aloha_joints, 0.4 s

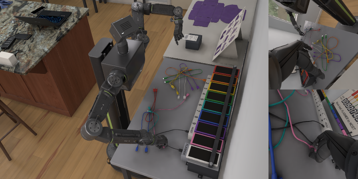R joints 64 89 -100 122 74 -16 -24, 394 -305 3, 22 -4 -97, 58 81 10, 0, tips 14 31 91, 16 45 93, 6 37 53, -9 36 47, -18 35 43. L joints 64 124 -70 111 144 -78 -124, 268 467 215, 41 -2 -91, 13 99 4, 61, tips 13 11 103, 13 -89 104, 5 -37 63, -8 -34 56, -18 -33 50. Torso joints 741. Base. Camera 712 -1091 1370, -35 61 -71, 91 39 -11
[1.124, 2.160, -1.225, 1.937, 2.508, -1.359, -2.172, 0.76, 0.013, 0.011, 0.103, 0.013, -0.089, 0.104, 0.005, -0.037, 0.063, -0.008, -0.034, 0.056, -0.018, -0.033, 0.050, 1.124, 1.558, -1.752, 2.129, 1.289, -0.285, -0.410, 0.00, 0.014, 0.031, 0.091, 0.016, 0.045, 0.093, 0.006, 0.037, 0.053, -0.009, 0.036, 0.047, -0.018, 0.035, 0.043, 0.741, 0.000, 0.000, 0.000]

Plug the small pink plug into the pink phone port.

[1.123, 2.159, -1.223, 1.937, 2.507, -1.359, -2.170, 0.76, 0.013, 0.011, 0.104, 0.012, -0.090, 0.104, 0.005, -0.037, 0.064, -0.009, -0.034, 0.056, -0.017, -0.033, 0.050, 1.084, 1.574, -1.816, 2.147, -0.130, -0.226, 1.195, 0.00, 0.019, 0.056, 0.070, 0.022, 0.022, 0.071, 0.006, 0.037, 0.053, -0.009, 0.035, 0.047, -0.018, 0.035, 0.043, 0.740, 0.000, 0.000, 0.000]
